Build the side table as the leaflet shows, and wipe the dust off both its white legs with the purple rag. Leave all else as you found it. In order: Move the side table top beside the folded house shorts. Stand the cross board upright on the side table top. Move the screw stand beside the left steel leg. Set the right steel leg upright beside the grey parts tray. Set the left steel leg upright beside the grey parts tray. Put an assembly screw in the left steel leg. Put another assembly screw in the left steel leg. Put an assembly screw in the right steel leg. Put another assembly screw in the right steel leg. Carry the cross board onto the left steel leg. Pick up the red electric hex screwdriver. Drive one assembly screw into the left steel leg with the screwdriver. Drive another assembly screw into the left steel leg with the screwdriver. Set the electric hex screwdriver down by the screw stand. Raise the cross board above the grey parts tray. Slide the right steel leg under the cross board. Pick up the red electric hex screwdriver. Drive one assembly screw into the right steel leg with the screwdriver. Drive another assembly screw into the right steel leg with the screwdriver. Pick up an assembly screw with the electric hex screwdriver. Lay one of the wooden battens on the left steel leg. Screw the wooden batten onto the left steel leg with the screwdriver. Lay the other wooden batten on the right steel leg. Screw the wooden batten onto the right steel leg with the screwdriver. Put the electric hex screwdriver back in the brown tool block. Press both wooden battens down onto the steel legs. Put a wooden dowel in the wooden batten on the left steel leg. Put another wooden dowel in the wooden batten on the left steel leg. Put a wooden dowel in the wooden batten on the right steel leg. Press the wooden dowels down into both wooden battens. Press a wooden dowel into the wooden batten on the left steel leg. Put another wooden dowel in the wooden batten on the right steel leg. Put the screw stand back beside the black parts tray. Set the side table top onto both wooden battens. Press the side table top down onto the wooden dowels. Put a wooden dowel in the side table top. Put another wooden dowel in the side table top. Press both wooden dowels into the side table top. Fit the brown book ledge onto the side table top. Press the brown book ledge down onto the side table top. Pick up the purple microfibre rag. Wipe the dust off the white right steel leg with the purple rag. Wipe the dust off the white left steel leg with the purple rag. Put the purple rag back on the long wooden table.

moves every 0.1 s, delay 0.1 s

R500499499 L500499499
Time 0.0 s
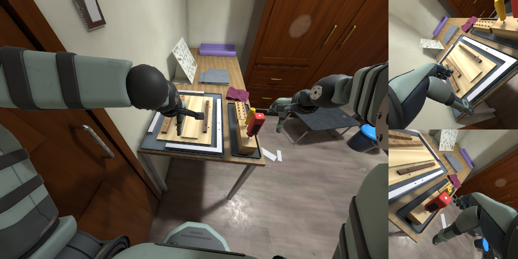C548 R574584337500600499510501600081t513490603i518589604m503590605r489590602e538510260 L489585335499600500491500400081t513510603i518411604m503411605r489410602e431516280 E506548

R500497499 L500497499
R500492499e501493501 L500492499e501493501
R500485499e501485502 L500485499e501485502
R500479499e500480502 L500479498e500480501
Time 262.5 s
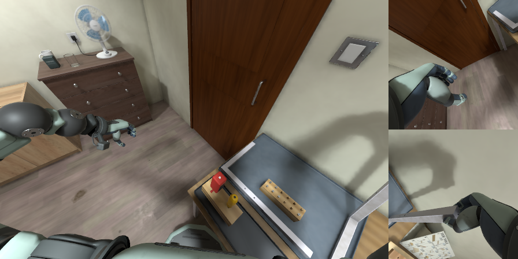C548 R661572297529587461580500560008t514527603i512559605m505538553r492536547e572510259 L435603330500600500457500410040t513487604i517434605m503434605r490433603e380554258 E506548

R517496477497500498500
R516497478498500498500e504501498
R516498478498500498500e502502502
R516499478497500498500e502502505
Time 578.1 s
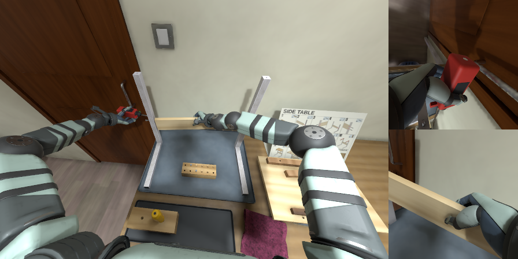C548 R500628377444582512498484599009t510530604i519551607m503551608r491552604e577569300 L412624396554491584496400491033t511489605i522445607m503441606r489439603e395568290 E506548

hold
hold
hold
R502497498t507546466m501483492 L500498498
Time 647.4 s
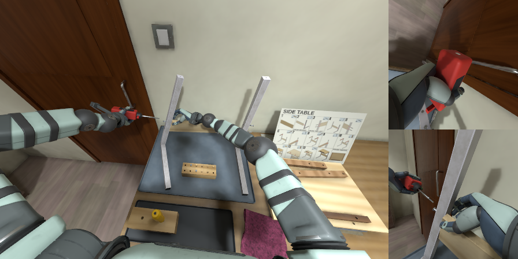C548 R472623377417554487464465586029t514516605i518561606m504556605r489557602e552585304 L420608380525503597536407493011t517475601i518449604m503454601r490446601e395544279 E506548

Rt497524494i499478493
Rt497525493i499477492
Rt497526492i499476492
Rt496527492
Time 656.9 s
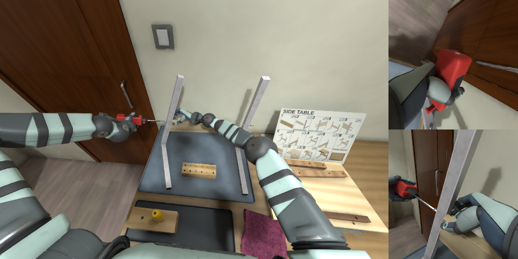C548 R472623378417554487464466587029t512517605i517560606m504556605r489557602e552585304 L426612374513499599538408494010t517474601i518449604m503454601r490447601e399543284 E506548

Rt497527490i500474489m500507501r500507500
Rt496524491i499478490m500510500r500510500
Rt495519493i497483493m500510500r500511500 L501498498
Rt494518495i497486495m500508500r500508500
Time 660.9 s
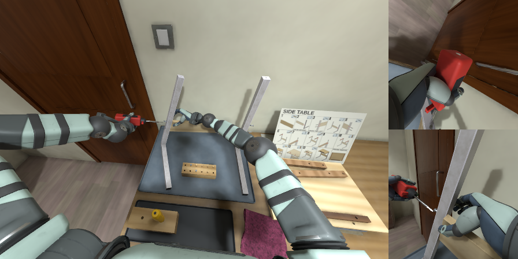C548 R472623377417554487464464586049t513508604i518571606m504570606r489571602e551585304 L424612373513499599538408494011t516474601i518448604m504454601r490446601e398543282 E506548

L499497498t505463480i497534483
L499497498
hold
hold
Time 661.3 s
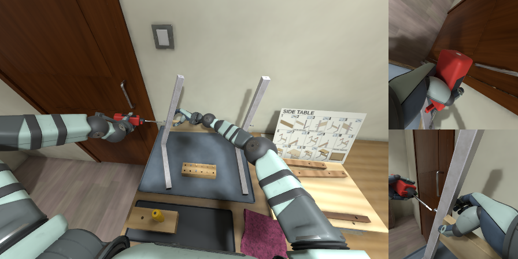C548 R472623377417554487464464586049t513508604i518571606m504570606r489571602e552585304 L423611373513499599538408494010t516474601i518449604m504454601r490446601e397543281 E506548

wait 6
Lt506463480
hold
hold
R502499497499500500500 L498497497
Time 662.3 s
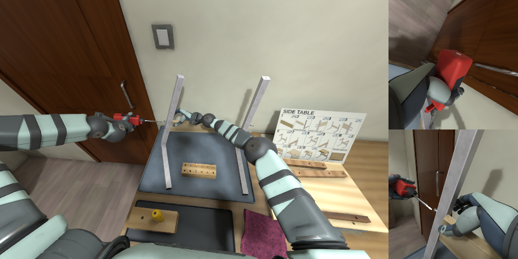C548 R472623377417554487464464586049t513508604i518571606m504570606r489571602e552585304 L423611373513499599538408494010t517474601i518449604m504454601r490446601e397543281 E506548

R503499498498500501500 L495495497
R505499498496500501500 L494494497
R507501497493500502500 L495494497
R509501498492500503500
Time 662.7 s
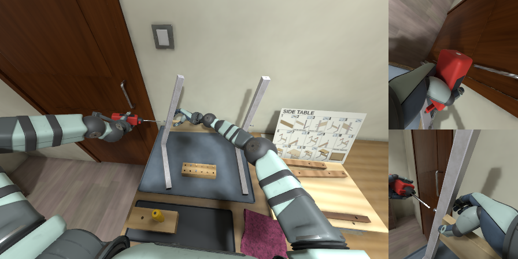C548 R473623377416552485464468588049t513508604i518571606m504570606r489571602e552586304 L421610372513499599538408494010t517474601i518449604m504454601r490446601e395543279 E506548

R509502498491500503500
R509502498490500502500
R508503497491500502500
R507503496494500502500
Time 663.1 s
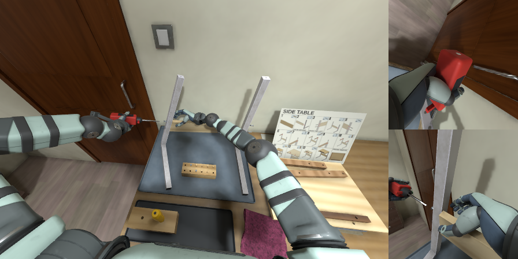C548 R476624377414547478465478591049t513508604i518571606m504570606r489571602e553588303 L420609372513499599538408494010t517474601i518449604m504454601r490446601e395543278 E506548

R506504494496500502500
R504506493
R502508493
R501507492
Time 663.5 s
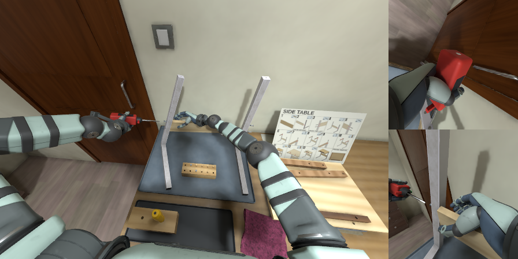C548 R478627376413543475466484592049t513508604i518571606m504570606r489571602e555590303 L420609372513499599538408494010t517474601i518449604m504454601r490446601e395543278 E506548

R500505492
R499502493500500500500 Lt506463480m499503499
R499500494
R499498496
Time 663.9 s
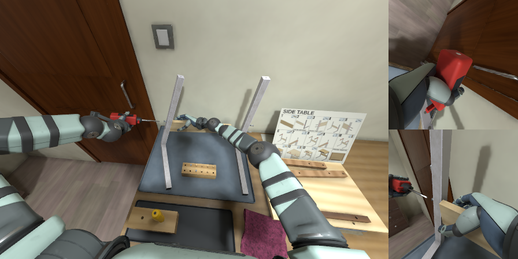C548 R478630374413543475465484592049t513508604i518571606m504570606r489571602e556590303 L420609372513499599538408494010t517474601i518449604m504454601r490446601e395543278 E506548

R499498497
R498498497 Lm500502499
R498498497
R498497497
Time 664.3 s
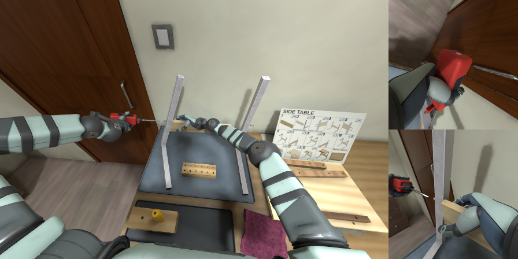C548 R477629373413543475465484592049t513508604i518571606m504570606r489571602e556589303 L420609372513499599538408494011t517474601i518449604m503454601r490446601e395543278 E506548

R499497497
R499498497
R499498497
R499497497
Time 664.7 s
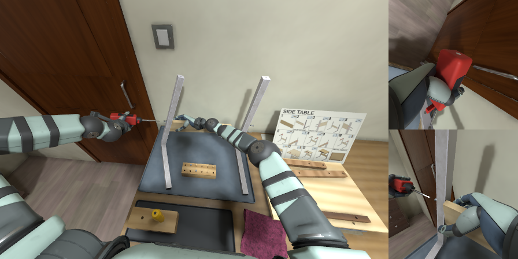C548 R476629373413543475465484592049t513508604i518571606m504570606r489571602e555588303 L420609372513499599538408494011t517474601i518449604m503454601r490446601e395543278 E506548

R499497497
R498498497
hold
R499498496
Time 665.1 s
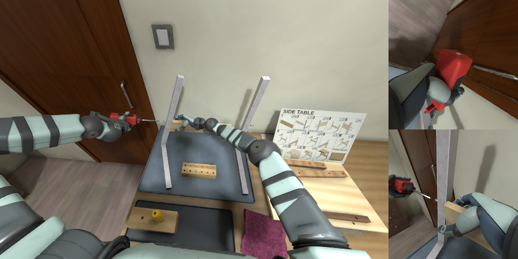C548 R475629373413543475466484593049t513508604i517571606m504570606r489571602e555588303 L420609372513499599538408494011t517474601i518449604m503454601r490446601e395543278 E506548

R499498496
L500498498
hold
hold
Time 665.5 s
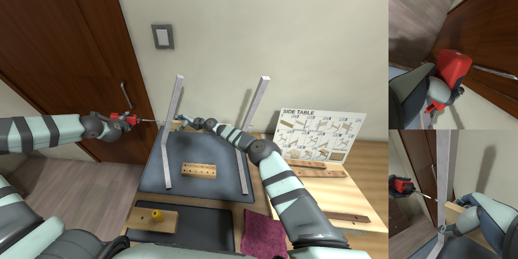C548 R475629372413543475466484593050t513508604i517571605m504570606r489571602e555588303 L420609372513499599538408494011t517474601i518449604m503454601r490446601e395543278 E506548

Ri501499499
hold
hold
Ri501499500
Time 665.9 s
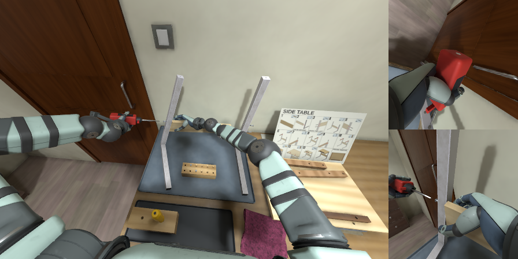C548 R474629372413543475466484593049t513508604i517571605m504570606r489571602e555588303 L420609372513499599538408494011t517474601i518449604m503453601r490446601e395543278 E506548

hold
Ri501499501
hold
Ri502499501
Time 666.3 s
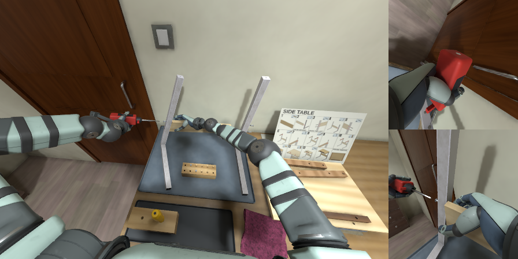C548 R474629372413543475466484593050t513508604i517571605m504570606r489571602e555588303 L420609372513499599538408494011t517474601i518449604m503454601r490446601e395543278 E506548

hold
hold
Lm501503498
hold
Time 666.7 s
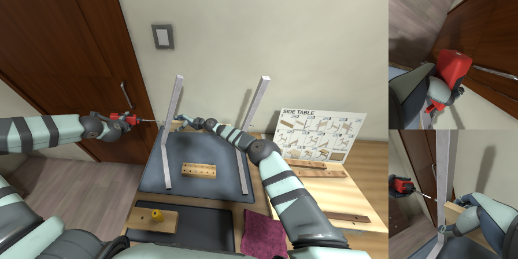C548 R474629372413543475466484593049t513508604i518570606m504570606r489571602e555588303 L420609372513499599538408494011t517474601i518449604m503454601r490446601e395543278 E506548

hold
L501499498
R501500497 L501501499
L502506499
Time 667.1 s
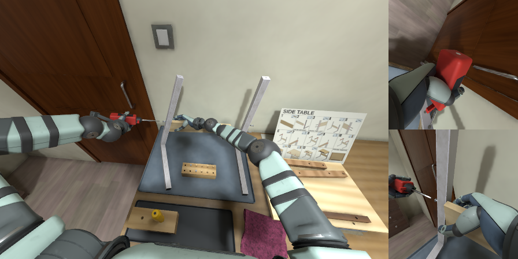C548 R474629372413543475466484593049t513508604i518570606m504570606r489571602e555588303 L420610372513499599538408494010t517474601i518449604m504454601r490446601e395543278 E506548

R501501498i500499499 L502510499
R501500498 L502513500
L503513500
L505510500
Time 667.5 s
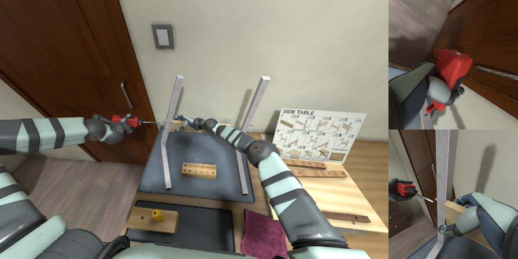C548 R474629373413543475465484592049t513508604i518570605m504570606r489571602e555589303 L421615372512499599538408494010t517474601i518449604m504454601r490446601e396546282 E506548

Ri499500500 L507507500
L508504500
L507502500
L506500500
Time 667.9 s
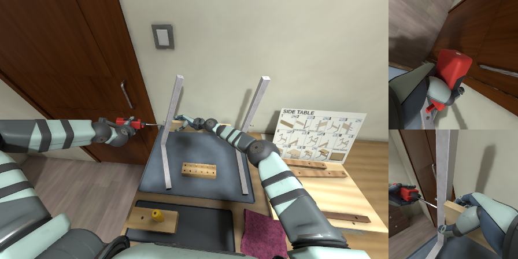C548 R475629373413543475465484592049t513508604i518570605m504570606r489571602e555589303 L423619373513499599538408494010t517474601i518449604m504454601r490446601e398547285 E506548

L505499500
L504499500
L504499499
L503499499
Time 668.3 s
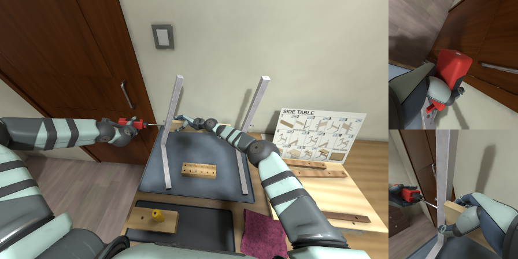C548 R475629373413543475465484592049t513508604i517570605m504570606r489571602e555589303 L425619374513499599538408494010t517474601i518449604m504454601r490446601e399547286 E506548

hold
hold
hold
R500498497
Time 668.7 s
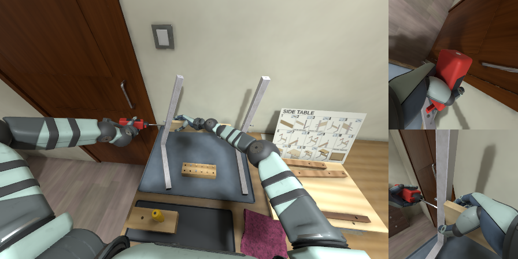C548 R475629373413543475465484592049t513508604i517570605m504570606r489571602e555589303 L426619374513499599538408494010t517474601i518449604m504454601r490446601e400547287 E506548

R499498497
R498498497
R497498497
R497497496i500501501
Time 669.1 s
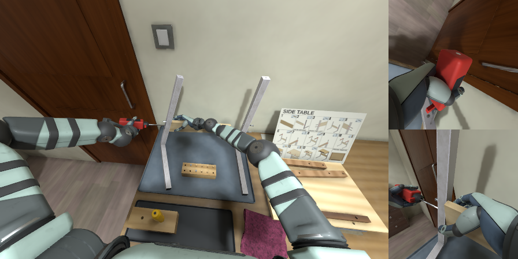C548 R474629372413543475466484593049t513508604i517570605m504570606r489571602e555588303 L426619374513499599538408494010t517474601i518449604m504454601r490446601e399547287 E506548

R497497496i501501501
R496497496
Lt506463480i497534482
R496497495i502502500
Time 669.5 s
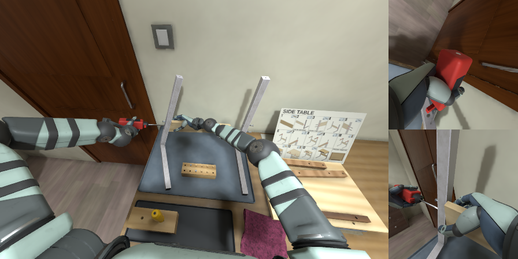C548 R473629372413544476466484593049t513508604i517569605m504570606r489571602e554588303 L425619374513499599538408494010t518474601i518449604m504454601r490446601e399547287 E506548

Ri502503500
hold
hold
Ri503503500
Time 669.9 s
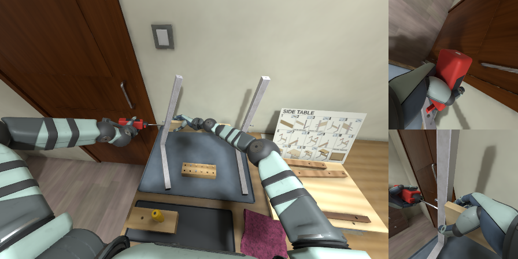C548 R473629372413544476466485593049t513508604i517569605m504570606r489571602e554587303 L425619374513499599539408494010t518474601i518450603m504454601r490446601e399547286 E506548

Ri503504500
hold
hold
Ri503504501
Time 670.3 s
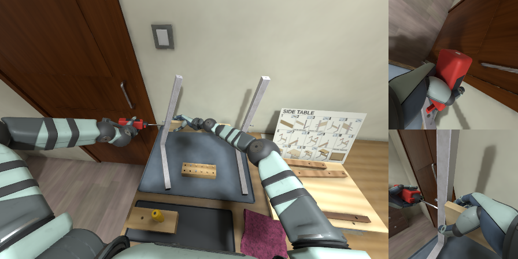C548 R473629372413544476466485593049t513508604i517570605m504570606r489571602e554587303 L425619374513499599539408494010t518474601i518450603m504454601r490446601e399547286 E506548

hold
hold
Ri503504500
hold
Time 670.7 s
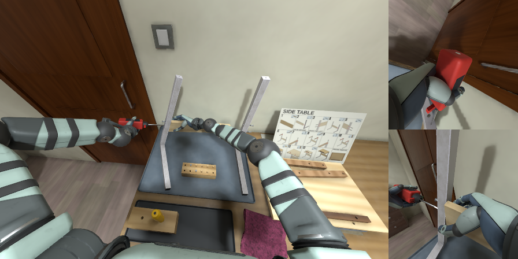C548 R473629372413544476466485593049t513508604i517570606m504570606r489571602e554587303 L425619374513499599539408494010t518474601i518450603m504454601r490446601e399547286 E506548

Ri504505500
hold
hold
hold
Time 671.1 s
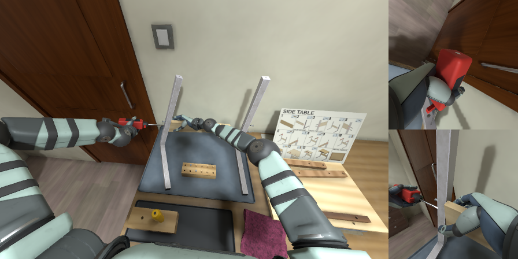C548 R473629372413544476466485593049t513508604i518570606m504570606r489571602e554587303 L425619374513499599539408494010t518474601i518450603m504454601r490446601e399547286 E506548

Ri503505500
hold
Ri503506500
hold
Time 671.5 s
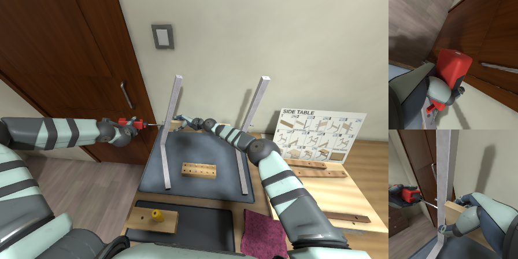C548 R473629372413544476466485593049t513508604i518570606m504570606r489571602e554587303 L425619374513499599539408494010t518474601i518450603m504454601r490446601e399547286 E506548

Lt504463480i497532484r501506498
hold
Ri503506499
hold
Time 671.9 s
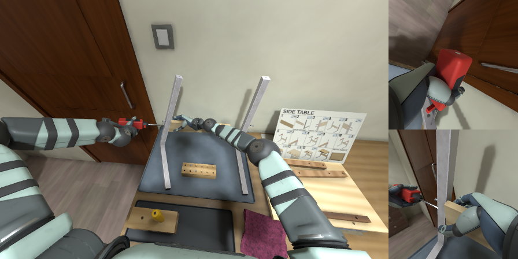C548 R473629372413544476466485593049t513508604i518570606m504570606r489571602e554587303 L425619374513499599538408494010t518474601i518449604m504454601r491447601e399547286 E506548

hold
L498497498
R499496497 L493496496
R502497499 L494496496
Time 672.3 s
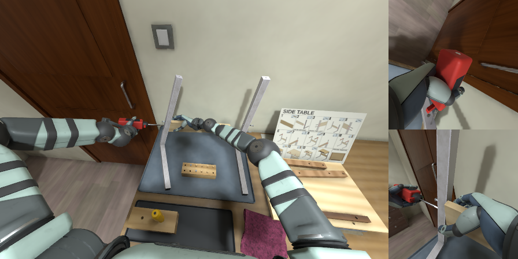C548 R473629372413544475466485593051t513508604i519573605m504570606r489571602e554587303 L424619373513499599538408494010t517474601i518449604m504454601r491446601e397547285 E506548

R507497501i501502501
R513492502i499498501 L500498499
R517485504i498495500
R517479504499501501500i498495500
